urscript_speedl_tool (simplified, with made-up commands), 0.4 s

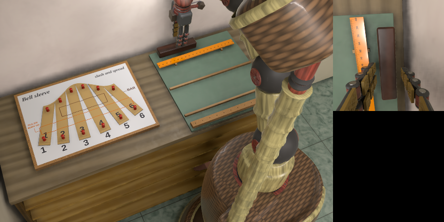R 81 1202 1208, -3 100 8, -39 -8 92, 49. Base. Camera 1291, 2 82 57, 100 -3 0

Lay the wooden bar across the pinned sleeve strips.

speedl(in_tool([0.006, -0.004, 0.062, -0.01, 0.01, 0.00]), a=5)
rq_move(160)
set_base([0.000, 0.000, 0.000])
